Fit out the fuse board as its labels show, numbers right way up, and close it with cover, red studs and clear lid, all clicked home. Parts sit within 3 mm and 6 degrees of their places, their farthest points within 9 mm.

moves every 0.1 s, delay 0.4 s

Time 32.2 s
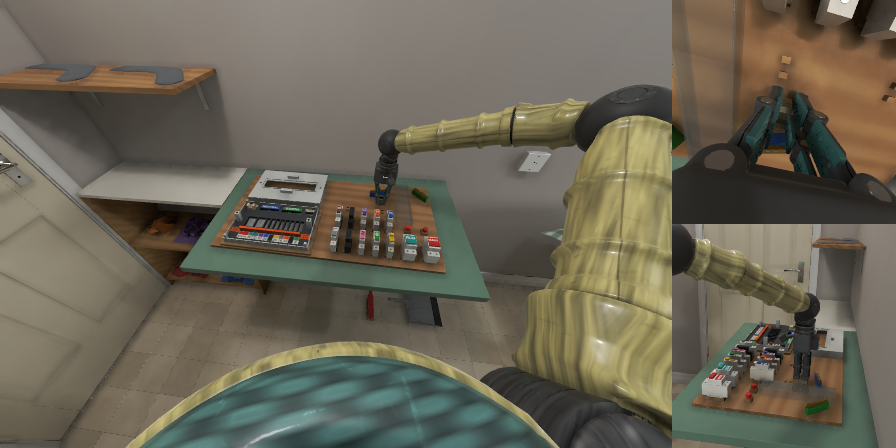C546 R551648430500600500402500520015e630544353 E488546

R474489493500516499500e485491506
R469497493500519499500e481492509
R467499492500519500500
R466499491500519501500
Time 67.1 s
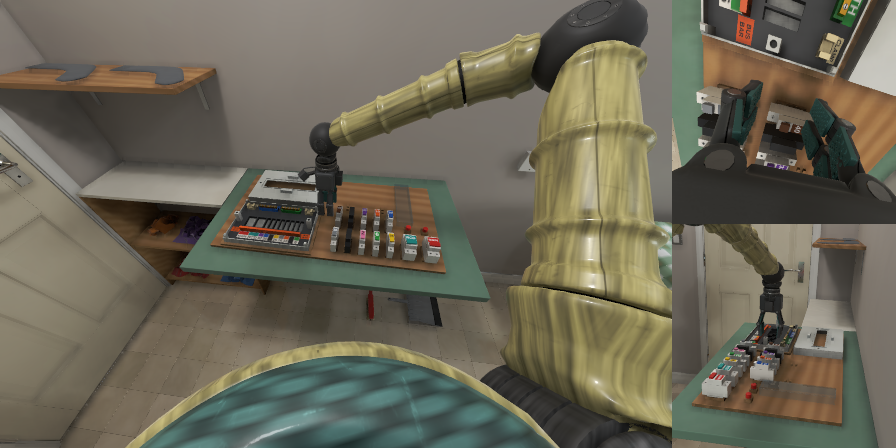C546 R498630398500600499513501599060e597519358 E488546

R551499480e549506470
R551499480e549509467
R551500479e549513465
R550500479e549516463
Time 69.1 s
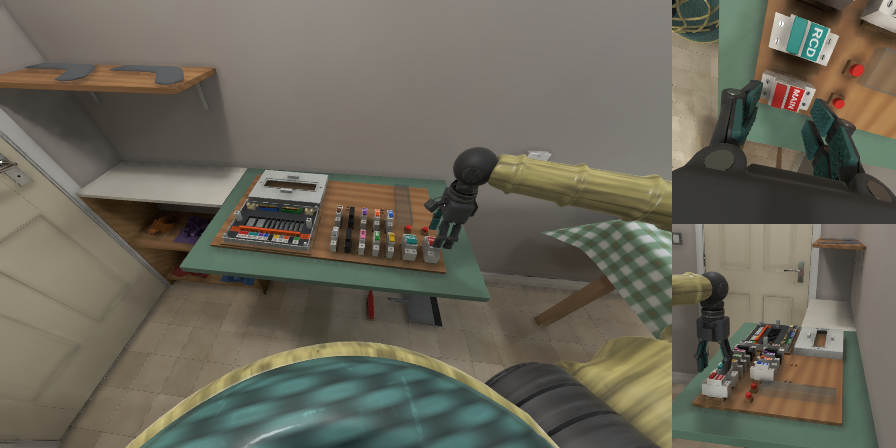C546 R584630365500600500513500599060e681563294 E488546

R500506500
R501512501
R501516501
R500516500
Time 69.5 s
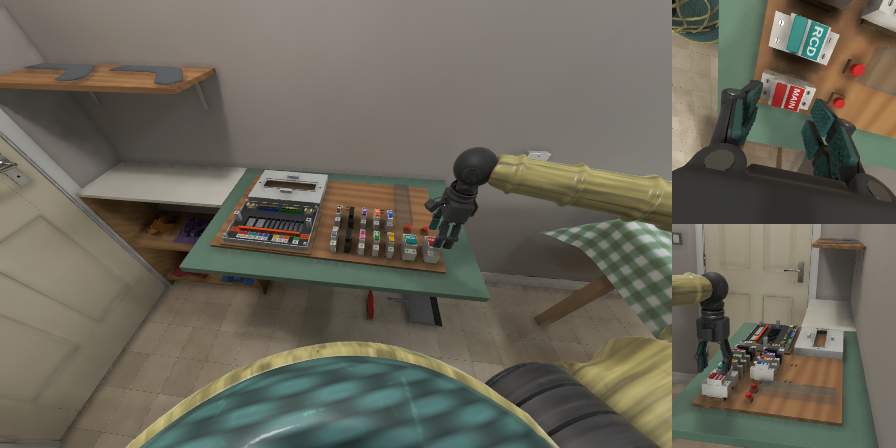C546 R584630365500600500513500599061e681563294 E488546

R500514499
R500508500
R499503500
hold
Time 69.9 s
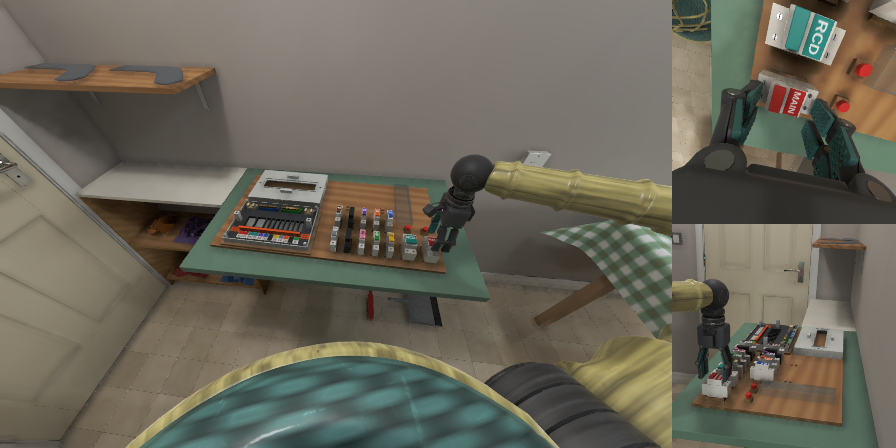C546 R585636365500600500513500599060e681564295 E488546

hold
R500499500500500500460
R500500500500500500460
R500500500500500500460
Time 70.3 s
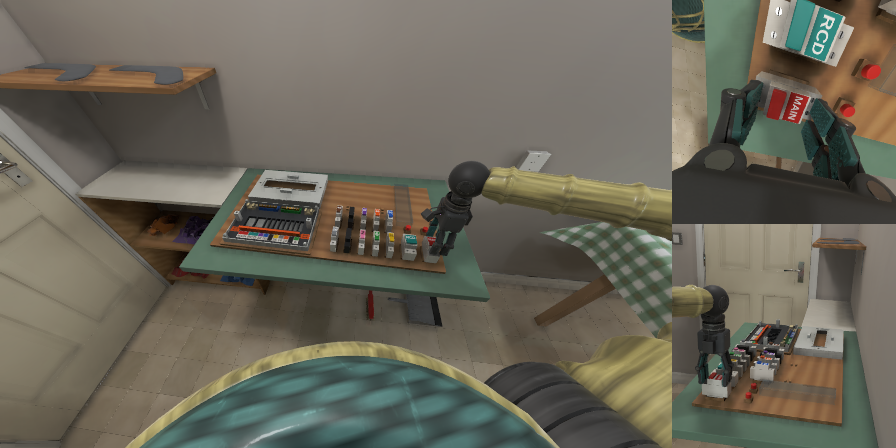C546 R585639365500600500513500599060e681564295 E488546

R499500499500500500460
R499499499500500500490
R499499499500500500490
R499500500500500500490
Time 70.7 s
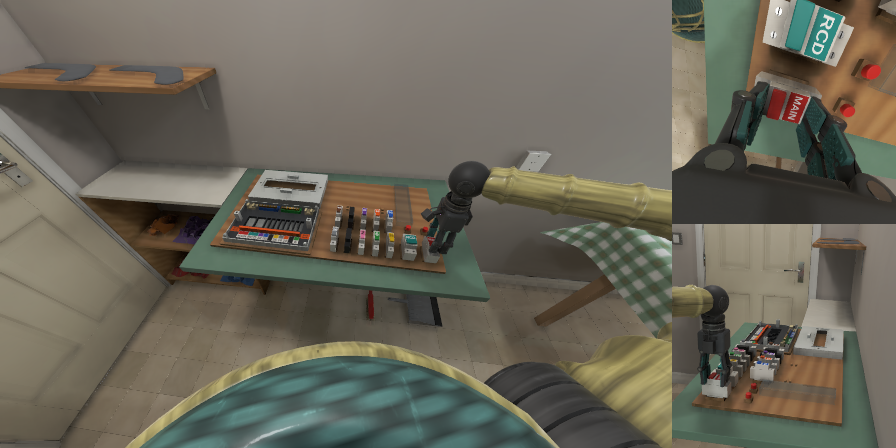C546 R585639365500600500513500599045e681564295 E488546

hold
hold
hold
hold
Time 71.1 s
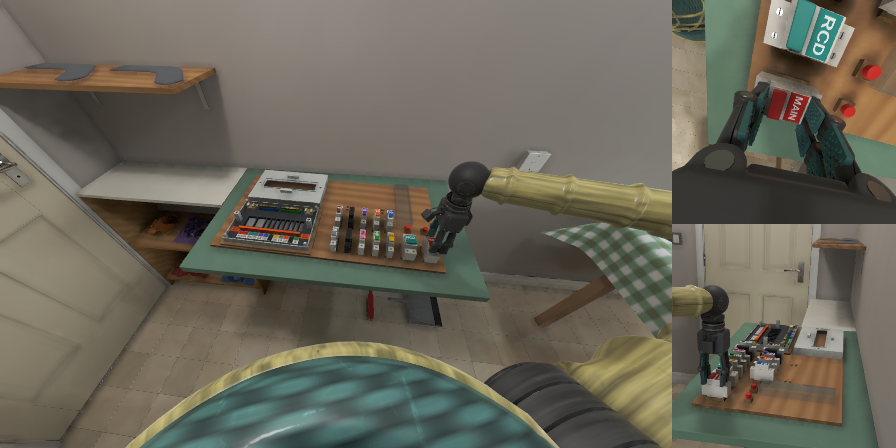C546 R585639365500600500513500599045e681564295 E488546

R500493500
R499485500
R497472500
R492461502
R481457504
R469460507e480449524
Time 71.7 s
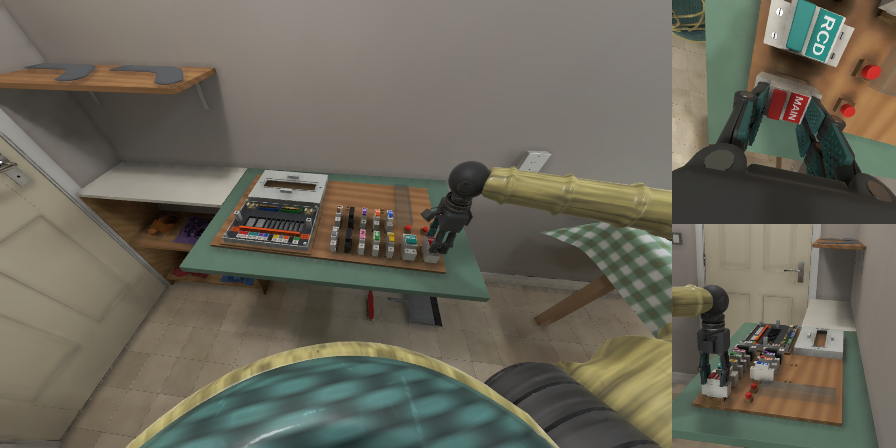C546 R585638365500600500513500599045e681564295 E488546

R457472510e471443534
R450486511e463444540
R447495512e458450542
R446499512e454458542
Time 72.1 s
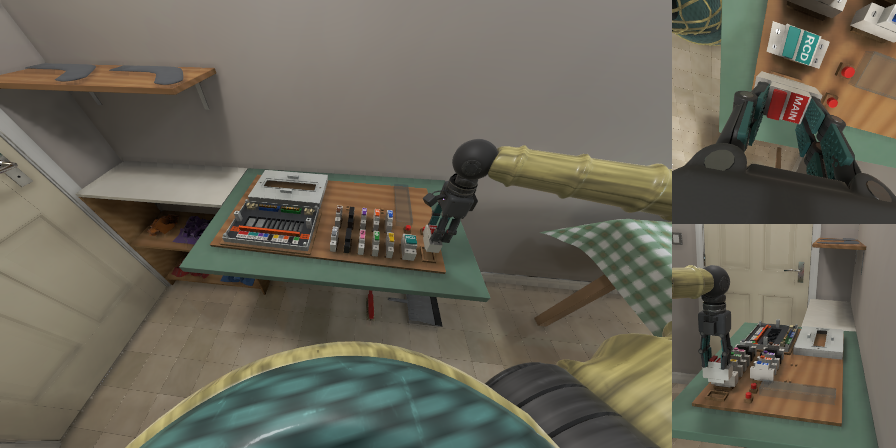C546 R581624366500600500513500599045e679556297 E488546

R445500512e452464542
R445501512e451470540
R444501513e449475539
R445501513e449481536
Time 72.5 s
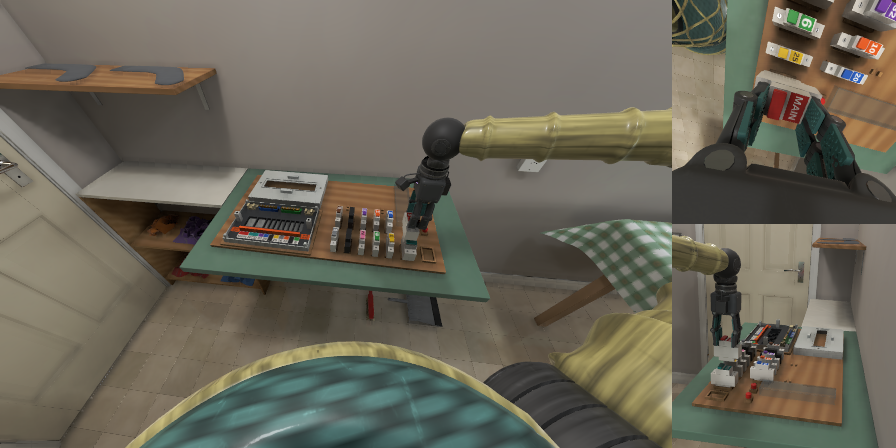C546 R561616370501600500513500599045e663532313 E488546

R444501513e448484534
R445501513e448487531
R445501512e448490529
R445501512e448493527
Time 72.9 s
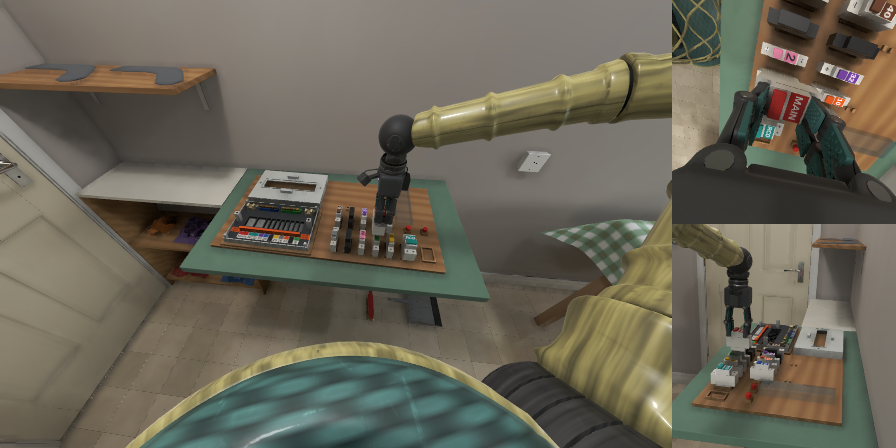C546 R538617375501600500513500599045e641518331 E488546

R445501513e448496525
R445501513e449498522
R445501513e449500520
R445501513e449502519
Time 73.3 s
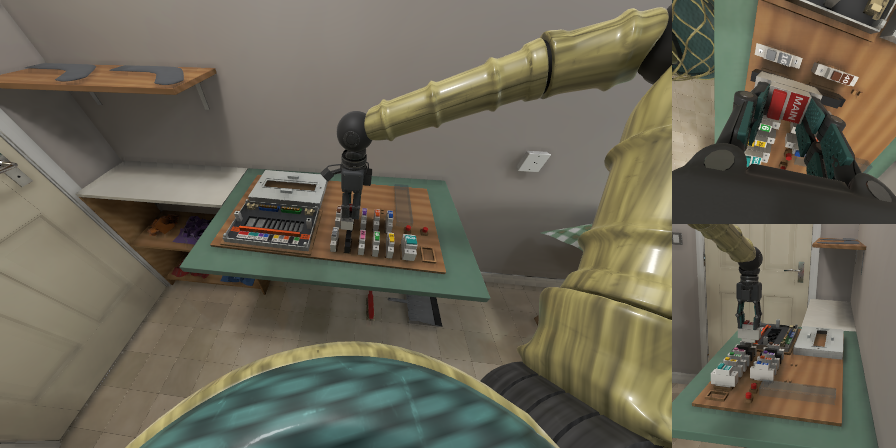C546 R514617380501600500513500599045e618512344 E488546

R445501513e449504517
R445501513e449506515
R445501513e449508513
R445501513e449509511
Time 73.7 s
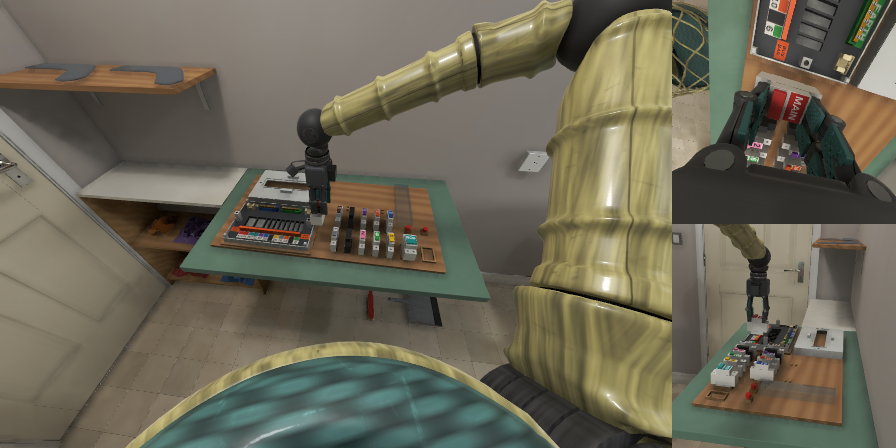C546 R491617386501600500513500599045e595510354 E488546

R445501513e450510509
R445501513e449512508
R446502513e450514506
R446505513e450517505
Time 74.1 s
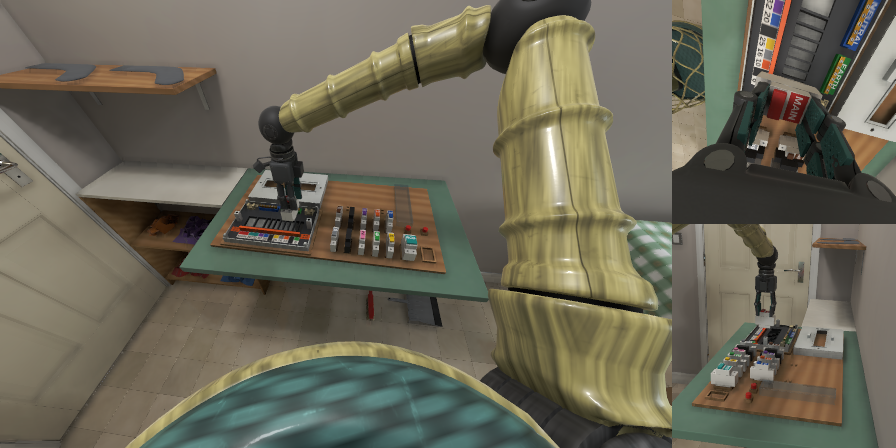C546 R467618391501600499513500599045e572513360 E488546

R454516512e455520505
R464528509e463524506
R480532506e477522506
R493527503e490516505
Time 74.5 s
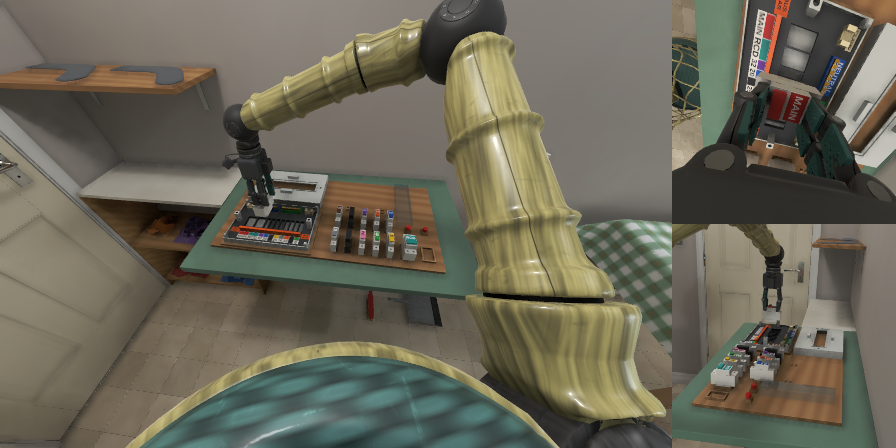C546 R443618396501600499513501599045e550518363 E488546

R500516501
R501508500
R500503500
hold
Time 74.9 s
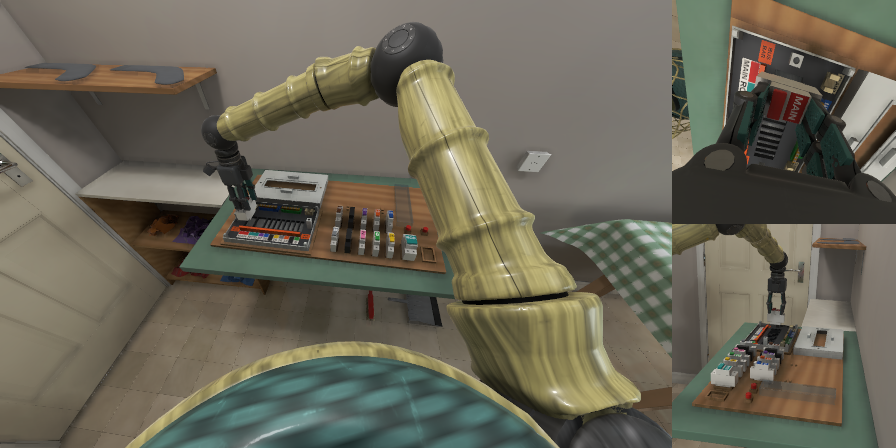C546 R428628399501600499513501599045e534527365 E488546

R500500500
hold
hold
R500500499501501500500
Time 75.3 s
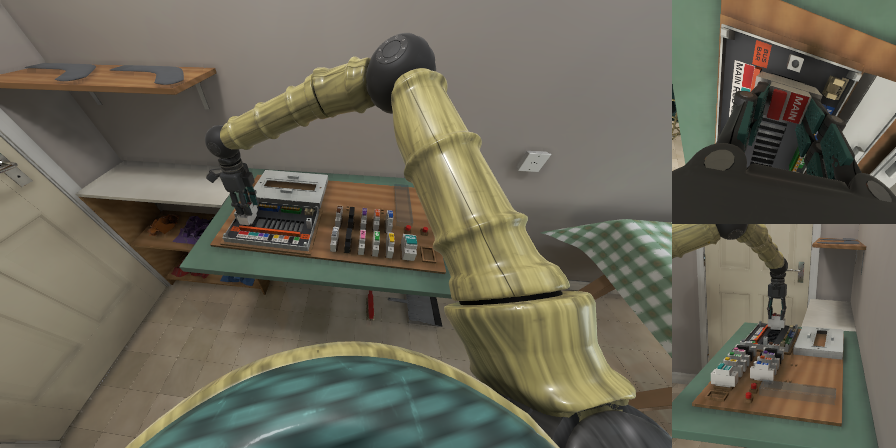C546 R427633399500600500513500599045e533529366 E488546

hold
R500500499
R501501500500500499500
R501502500
R500502500
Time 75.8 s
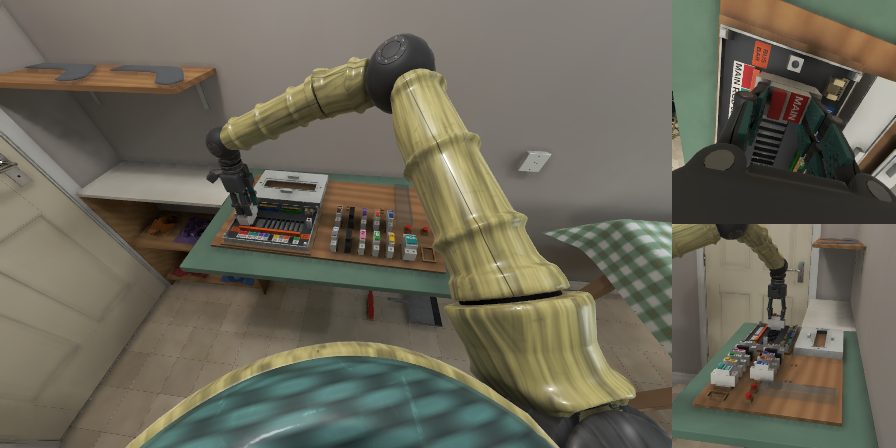C546 R427634399500600500514500599045e533529366 E488546

R500503499
R500505500
R500506500
R500506500
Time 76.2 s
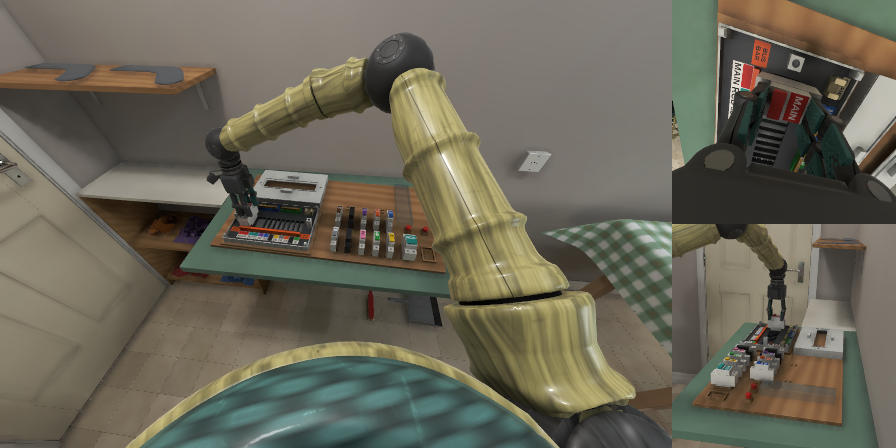C546 R428634399501600501514499599045e532529366 E488546

R500503500
hold
hold
R500505500
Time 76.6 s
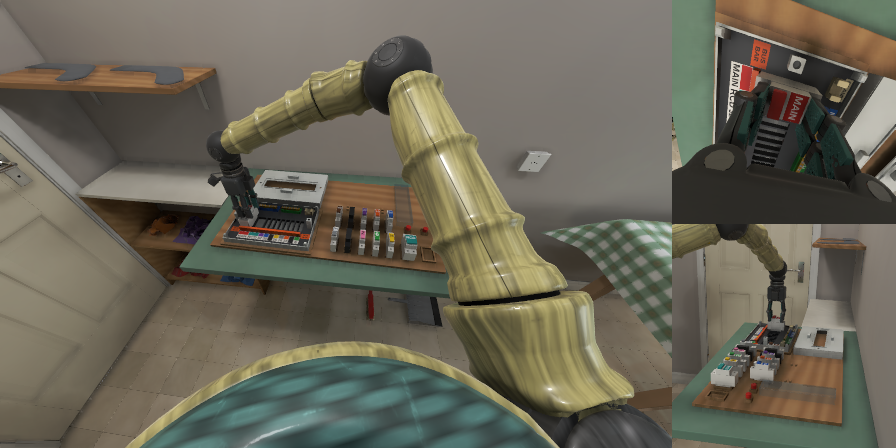C546 R427637399501600501514499599045e532530366 E488546

R500508500
R500512500
R500515500
R500515500
R500515500
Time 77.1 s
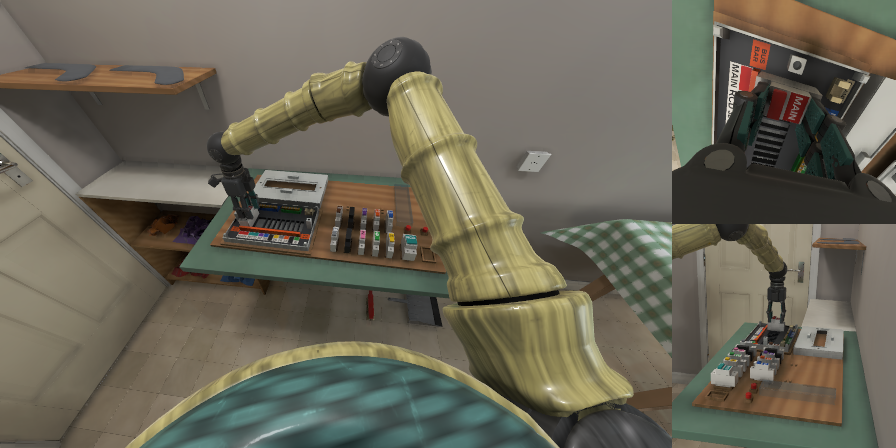C546 R427637399501600501514499599045e532531367 E488546

hold
hold
R500509500e500505502
R500503500
R500500500
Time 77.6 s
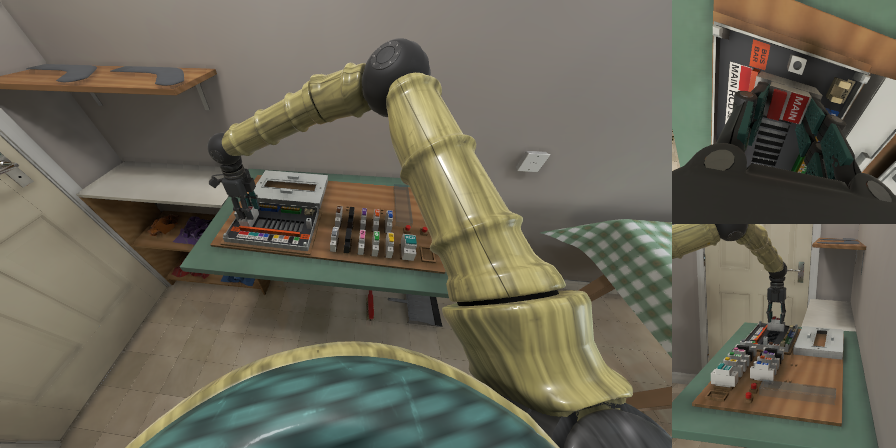C546 R427638400500600501514499599045e531531367 E488546

R500498500
hold
hold
R500498500500500499510
R500498500500500499507
